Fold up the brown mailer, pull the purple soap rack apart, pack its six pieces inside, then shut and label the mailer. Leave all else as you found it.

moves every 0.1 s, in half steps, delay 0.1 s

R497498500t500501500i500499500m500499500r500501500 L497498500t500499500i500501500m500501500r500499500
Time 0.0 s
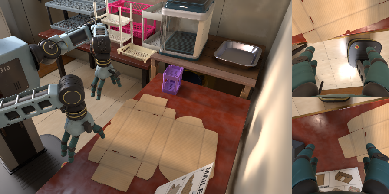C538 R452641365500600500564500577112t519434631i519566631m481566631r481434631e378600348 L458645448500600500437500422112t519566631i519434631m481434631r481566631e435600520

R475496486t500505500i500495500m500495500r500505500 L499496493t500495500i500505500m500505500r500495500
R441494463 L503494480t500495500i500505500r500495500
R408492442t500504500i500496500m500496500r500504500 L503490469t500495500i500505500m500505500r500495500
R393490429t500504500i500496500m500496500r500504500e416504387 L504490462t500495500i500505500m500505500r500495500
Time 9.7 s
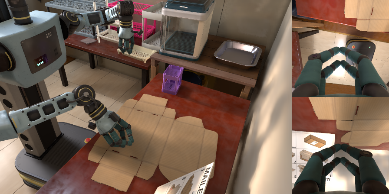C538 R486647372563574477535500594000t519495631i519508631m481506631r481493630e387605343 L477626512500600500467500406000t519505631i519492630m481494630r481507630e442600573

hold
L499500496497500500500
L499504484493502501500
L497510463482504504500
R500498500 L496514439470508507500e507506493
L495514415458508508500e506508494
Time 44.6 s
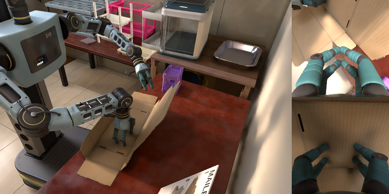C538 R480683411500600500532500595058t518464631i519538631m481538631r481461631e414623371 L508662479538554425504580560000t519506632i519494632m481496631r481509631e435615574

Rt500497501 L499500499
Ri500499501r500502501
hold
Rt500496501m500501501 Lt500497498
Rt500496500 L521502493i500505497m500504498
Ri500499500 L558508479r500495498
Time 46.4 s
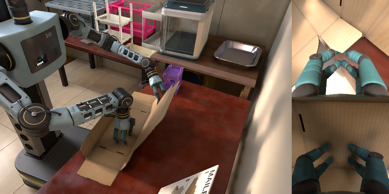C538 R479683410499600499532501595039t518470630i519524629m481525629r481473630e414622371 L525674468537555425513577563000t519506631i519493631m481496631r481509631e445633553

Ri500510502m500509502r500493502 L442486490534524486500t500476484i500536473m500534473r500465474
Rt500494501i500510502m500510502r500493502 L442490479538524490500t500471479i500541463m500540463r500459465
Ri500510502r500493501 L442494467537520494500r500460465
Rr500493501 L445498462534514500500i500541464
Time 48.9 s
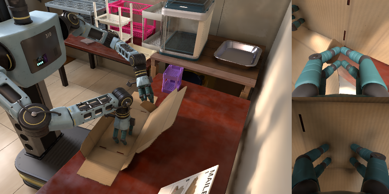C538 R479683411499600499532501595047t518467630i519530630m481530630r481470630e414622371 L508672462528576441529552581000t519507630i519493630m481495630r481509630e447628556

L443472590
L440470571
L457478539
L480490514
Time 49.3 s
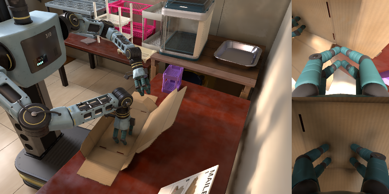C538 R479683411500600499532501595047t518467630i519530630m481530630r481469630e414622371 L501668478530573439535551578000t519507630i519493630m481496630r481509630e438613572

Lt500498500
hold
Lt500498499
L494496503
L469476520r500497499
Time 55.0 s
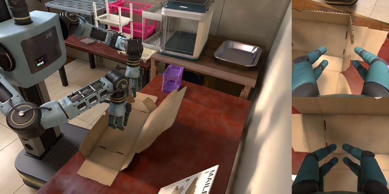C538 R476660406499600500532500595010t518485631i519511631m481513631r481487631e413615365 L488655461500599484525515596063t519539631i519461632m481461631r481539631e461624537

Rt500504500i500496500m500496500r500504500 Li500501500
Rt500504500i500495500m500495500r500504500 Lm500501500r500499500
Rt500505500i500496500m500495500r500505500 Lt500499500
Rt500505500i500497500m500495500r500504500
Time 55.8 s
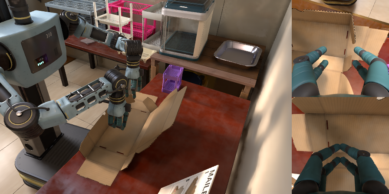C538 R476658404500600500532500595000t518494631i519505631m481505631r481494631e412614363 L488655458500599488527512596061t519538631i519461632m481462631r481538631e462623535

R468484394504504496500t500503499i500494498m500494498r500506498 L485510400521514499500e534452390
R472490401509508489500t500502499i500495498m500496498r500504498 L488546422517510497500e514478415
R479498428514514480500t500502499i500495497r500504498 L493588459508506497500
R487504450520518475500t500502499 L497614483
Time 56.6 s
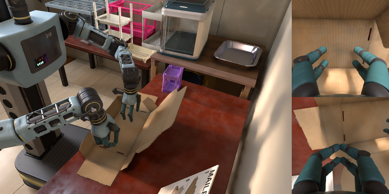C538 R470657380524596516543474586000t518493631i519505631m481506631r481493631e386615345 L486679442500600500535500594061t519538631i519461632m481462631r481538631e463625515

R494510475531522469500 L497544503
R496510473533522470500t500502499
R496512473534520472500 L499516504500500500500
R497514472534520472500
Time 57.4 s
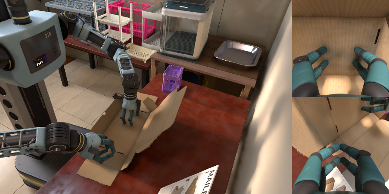C538 R469660373557572539545432558000t518492631i519505631m481506631r481493631e364614341 L486683441500600500535500594061t519539631i519462631m481462631r481538631e463626514

R499510479528512480500 Lm500499500
R499504487517508489500t500502499
R500502494m500497498 Lt500499500r500499500
Ri500496498r500503498
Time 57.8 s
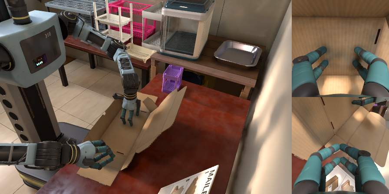C538 R469661369567559545541420544000t518492631i519505631m481506631r481493631e358614341 L486683441500600500535500594061t519539631i519462631m481462631r481538631e463626514

hold
Lt500499501r500499501
hold
Rt500501499
R503500503
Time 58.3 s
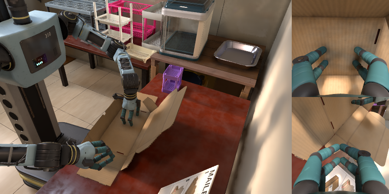C538 R469662369567559545541420544000t518492631i519505631m481506630r481493630e358614341 L486683441500600500535500594061t519538631i519461631m481462631r481538631e463626514

Lt500498500
hold
hold
R541506482 Lr500499500
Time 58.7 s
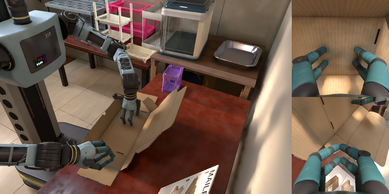C538 R470662369567559545541420544000t518492630i519505630m481506630r481493630e358614341 L486683441501600500535500594061t519538631i519461631m481462631r481538631e463626514

R582512463 Li500502500
R616518449e610558529
R622520449 Li500503501
R620522457499502499500
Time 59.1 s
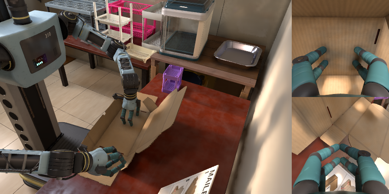C538 R482664363567559546541420543000t518492630i519505630m481506630r481493630e368621344 L486683441500600500535500594061t519538631i519461631m481462631r481538631e463626514

R610528472 Lm500500501
R583548516500502494500
R545562554503502492500 Lt500498501
R491554554501504490500
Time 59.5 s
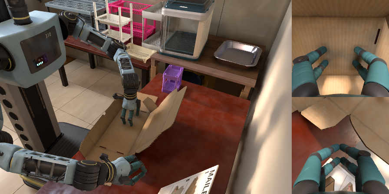C538 R500671362568556547538418543000t518492630i519505630m481506630r481493630e389628353 L486683441500600500535500594061t519538631i519461631m481462631r481538631e463626515

R445532530497504492500
R425510510486498489500 Li500503500
R428498510475492486500e418484466
R443488520466486489500 Li500503500
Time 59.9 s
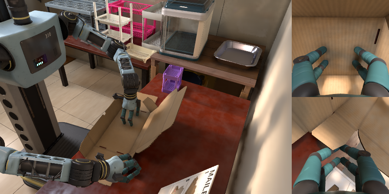C538 R492675366571554544534418546000t518492630i519505630m481506630r481493630e380631351 L486683441500600500535500594060t519538631i519462631m481462631r481538631e463626514

R455484531460484494500t500514493i500480488m500480489r500520489 Lr500501500
R463484542458482503500t500524485i500466473m500466474r500534474
R469484551455482508500t500529479i500460463m500460463r500540464
R477488559456482513500t501528480i500461464m500460464r500540465 Lt500498500i500503500m500499500
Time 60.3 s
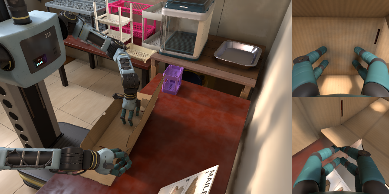C538 R484672370570562537527430566000t518494629i519503629m481505630r481495629e371625346 L486683441500600500535500594060t519538631i519462631m481462631r481538631e463626514

R481490564459484515500
R488498568474498523500i500460464
R494504571491512528500t500523485i500466472m500466472r500534473
R500510574507526530500t500517490i500473481m500473481r500527481
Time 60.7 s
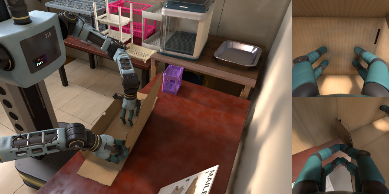C538 R481671380561575527529447580000t519494629i519503629m481504630r481495629e373622345 L486683441500600500535500594061t519538631i519462631m481462631r481538631e463626514

R501516575517534526500t500511494i500481488m500481488r500519488
R505522574523538520500t500505498i500490495m500490495r500509495 Lt499497500
R507526569524536516500t500499501i500499500m500500499r500500499 Li500504500
R507520550518526510500t500499500i500500499 Lm500499500
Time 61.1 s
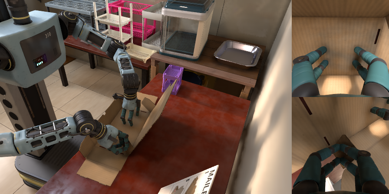C538 R481674392554581524551446567000t519493629i519504630m481505629r481493630e380627349 L486683441500600500535500594061t519538631i519462631m481462631r481538631e463626514

R504512527t500497501i500504501m500504501r500497501
Rm500504502r500497502
Rr500497501
Rt500500501i500501501m500502502r500500501
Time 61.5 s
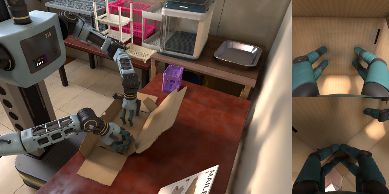C538 R482677397554581524558444559002t519490631i519508631m481508630r481490631e383630352 L486683441500600500534500594060t518538631i519462631m481462631r481538631e463626514

R500498497499498499500t500501500i500499501m500500501r500502500 Lt500497500
R499490479492488497500t500498500i500502500m500503500r500498500
R497482458484476493500t500510494i500484491m500484491r500516491
R496476439477466489500t500522487i500468477m500469478r500532478
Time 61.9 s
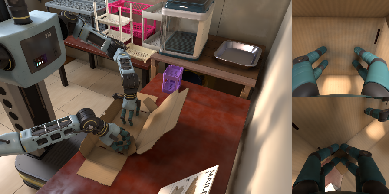C538 R481676395554581524555445562002t519490631i519508631m481508630r481491631e382630352 L486683442500600500535500594060t518538631i519461631m481462631r481538631e463626514

R496476434477464483500t500528481i500462465m500462466r500539466 Li500505500
R497480432480466477500t500521487i500469475m500469475r500532475
R493486434487470473500t500515491i500477483m500477483r500524483
R465492439492478477500t500508495i500485490m500485490r500516490
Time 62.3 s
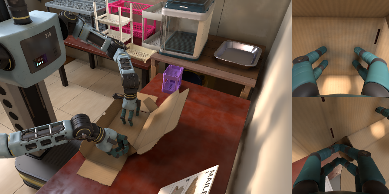C538 R481672383558577526533449579000t519493628i519503628m481504628r481494629e376623346 L486683441500600500535500594060t518538631i519462631m481462631r481538631e463626514

R431494447496486484500t500502499i500495496m500494496r500506496
R401484463497494492500t500496502i500504501m500504501r500497501
R393474480
R419478493t500497501r500498500
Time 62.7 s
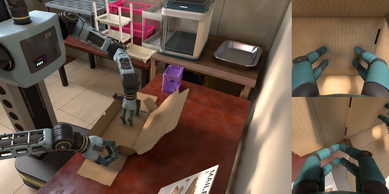C538 R469670376562573528524448582000t519491629i519506629m481506629r481492629e365617342 L486683441500600500535500594060t518538631i519462631m481462631r481538631e463626514

R456488501t500510494i500485491m500484491r500516491
Rt500523486i500469477m500469477r500531477 Lt500497501
Rt500526482i500465469m500464468r500536469
Rt500519488i500472478m500471477r500529477
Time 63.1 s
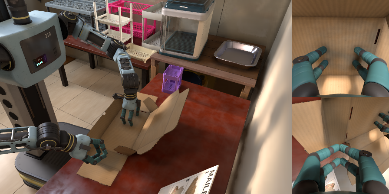C538 R461668375562573528524448582000t519493628i519503627m481504627r481494627e356609340 L486683441500600500535500594060t518538631i519462631m481462631r481538631e463626514

Rt500513492i500480486m500479485r500521485
Rt500507497i500488493m500487492r500513492
Rt500501500i500497498m500496498r500504498 Li500505501
Rt500495502i500506502m500505502r500495502 Lm500500501
Ri500506502m500505502
R489492503t500498500i500503501m500502500r500498500
R455472506t500513494i500482490m500482489r500518489 Li500505500
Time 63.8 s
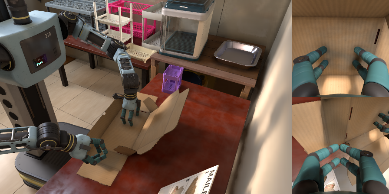C538 R461668375562573528524448582003t519488629i519507628m481508629r481490629e356609340 L486683441500600500535500594060t518538631i519462631m481462631r481538631e463626514

R421452511t500524485i500467474m500467474r500534474
R401442519500500506500t500524484i500467471m500467471r500534471
R402450529499500513500t500517489i500475480m500474480r500526480 Lm500499500
R421470542498500527500t500511494i500483488m500482488r500518488 Lt501496500
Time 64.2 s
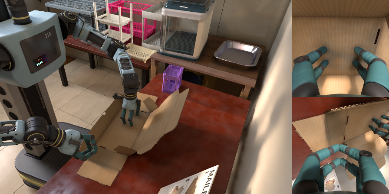C538 R449660377562574527525449582000t519493627i519502626m481504626r481495626e345593339 L486683441500600500535500594060t518538631i519462631m481462631r481538631e463626514

R440490551497500537500t500505497i500491494m500490494r500510494
R457504551497500545500t500499501i500501500m500499500r500501500
R466510551494502548500t500494503i500507503m500506503r500494503
R470508552493502549500i500507503m500506503 Lt500497500
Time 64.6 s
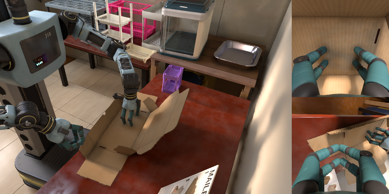C538 R439658384549583526534455583000t519491627i519503626m481505627r481493627e345592340 L486683441500600500535500594060t519538631i519462631m481462631r481538631e463626514

R467512555493502547500t500499501i500502502m500503501r500498501
R466528551494502540500t500514493i500481489m500482489r500519489 Lm500499500r500499500
R465554544494502531500t500526485i500466474m500466474r500534474e545556506
R469582531t500525483i500467471m500466471r500533471
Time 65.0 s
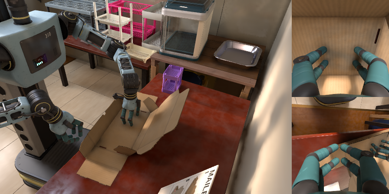C538 R433661392526594523545468583000t519491628i519504627m481506627r481493627e355606339 L486683441500600500535500594060t519538631i519462631m481462631r481538631e463626514

R482592513t500518489i500475481m500474480r500525481 Lt500497500i500505500
R507568482500500503500t500511494i500483489m500482488r500517489 Li500505499
R535532459t500505498i500491495m500490495r500509495 Lm500500499
R560502455t500499501i500501500m500499500r500501500
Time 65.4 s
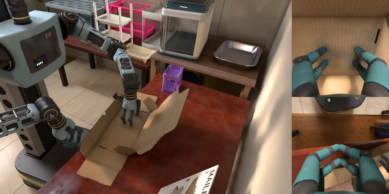C538 R430674395518596521548473584000t519493627i519502626m481504626r481494626e358612340 L486683441500600500535500594060t519538631i519462631m481462631r481538631e463626514

R576488466t500494503i500507503m500507503r500494503 Li500503500
R586484485
R591486500t500499501i500502502m500502501r500498501 Li500502500
R589490516t500515493i500481489m500482489r500518489 Li500502501m500500501
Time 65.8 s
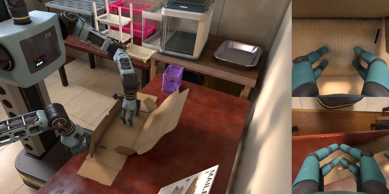C538 R443674388518596522548473583005t519487630i519508628m481509628r481489629e367618342 L486683441500600501535499594058t519538631i519464630m481462630r481538631e463626514

R582494531t500526484i500466474m500467475r500534474 Li500501501
R569500550t500525483i500467471m500468472r500534471
R554506565t500518489i500475481m500476482r500526481
R534512574t499512494i500483489m500484489r500519488 Li500500501
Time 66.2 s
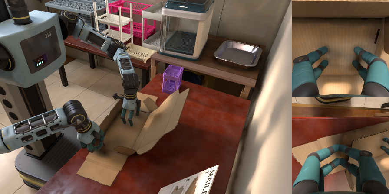C538 R455673392517596521548473583000t519493627i519502625m481503625r481494626e377623346 L486683442500600500535500594058t519538631i519464631m481462631r481538631e463626514

R515514572t499505497i500491495m500492495r500510494
R504510550t500499500i500501500m500501500r500501500 Li500499501
Rt500495502i500507503m500507503r500494503
R500502508i500507503m500506503 Li500499501m500501501
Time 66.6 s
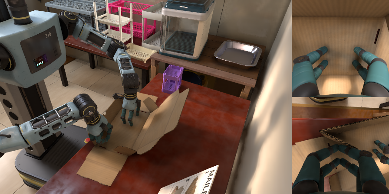C538 R459675403518596521548473584000t518491628i519503626m481505626r481493627e385627351 L486683442500600500535500594058t519537631i519464631m481461631r481538631e463626514

Rt500498501i500504502m500502502r500498501 Lt500498501
Rt500513493i500483490m500482489r500519489 Li500498501
R499498490t500525485i500468475m500466474r500534474 Lm500501500r500500501
R494492458t500524483i500468471m500467471r500534471 Lt500499500
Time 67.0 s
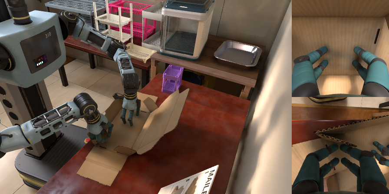C538 R459675404518596521548473584000t519491628i519504626m481506627r481493627e385628351 L486683442500600500535500594058t519537631i519464631m481462631r481538631e463626515

R485486428t500517489i500476481m500475481r500525481 Li500497500
R464486415t500511494i500484489m500482488r500518488
R452488418t500505498i500492496m500491495r500509495 Lr500501500
R469484415t500499501i500501501m500500501r500500501 Li500496501
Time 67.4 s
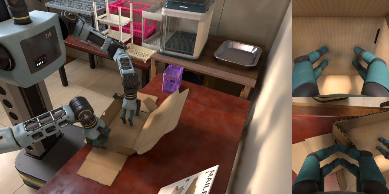C538 R457673395518596521548472583000t519492627i519502625m481504626r481494626e380624347 L486683442500600500535500594058t519538631i519464631m481462631r481538631e463626515

R495480418t500494503i500508504m500507503r500494503
R506484441m500506503 Li500495501m500501500
R507492470t500499501i500503502m500502501r500498501
Rt500515493i500481489m500481489r500518489
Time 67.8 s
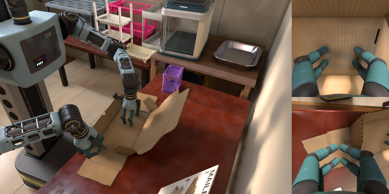C538 R453670381518596521548472583005t519487630i519507628m481509628r481490628e372619343 L486683442500600500535500594058t519538631i519464631m481462631r481538631e463626515

Rt500526484i500466474m500466474r500534474 Li500494501
Rt500525483i500467471m500467471r500534471 Lt499499501
Rt500518489i500475481m500475481r500525481
Rt500511494i500483488m500483488r500518488 Li500493500
Rt500505498i500491495m500491495r500509495
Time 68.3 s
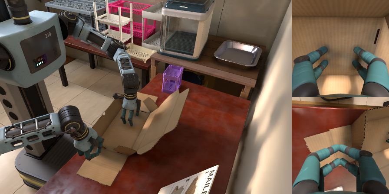C538 R454670380518596521548473583000t519493627i519502626m481504626r481494626e372619343 L486683442500600500535500594058t518537631i519464631m481462631r481538631e463626514

Rt500499501i500501500m500500501r500500501 Lt499500500i500493500m500502500
Rt500494502i500507503m500506503r500493503 Li500494500
Rt500495502i500507503m500506503r500494503 Lt500501500i500496500
Rt500502500i500498500m500499499r500502499 Lt500500501
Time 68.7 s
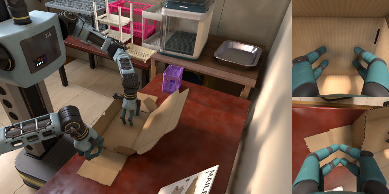C538 R454670380518596521548473583002t519488629i519506627m481508628r481490628e372619343 L486683442500600500534500594061t518538631i519460631m481462631r481538631e463626514

Rt500517492i500478487m500479487r500522487 Lt500500501
Rt500527484i500465472m500465472r500536472 Li500497500
Rt500524483i500468471m500467471r500533471 Lt500499500m500501500r500499500
Rt500518488i500474479m500474479r500526479 Lt500499500i500499501
Rt500512493i500482487m500481487r500519487 Lt500500499i500500501
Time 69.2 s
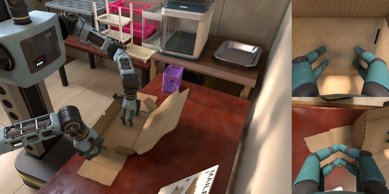C538 R454670380518596521548473583000t519493627i519502625m481504626r481495626e372619343 L486683441500600501535499594063t518538631i519459631m481462631r481539631e463626514

Rt500506497i500490494m500489494r500510494 Lt501500500i500501501
Rt500501500i500499499m500498499r500502499 Lt500500501
Rt500494502i500508503m500507503r500494503 Li500502500
Rt500495502
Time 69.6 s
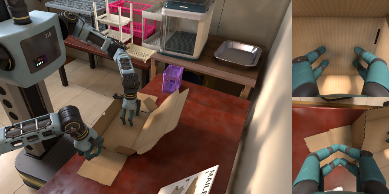C538 R454670380518596521548473583000t519491628i519503626m481505626r481493626e372619343 L486683441500600500535500594063t519538631i519459631m481463631r481539631e463626515

Rt500499501i500502501m500501501r500499501 Li500503500m500499500
Rt500514493i500481488m500480488r500520488 Lr500498500
Rt500526484i500466473m500465473r500535473 Li500504500
Rt500523485i500469474m500468473r500532473
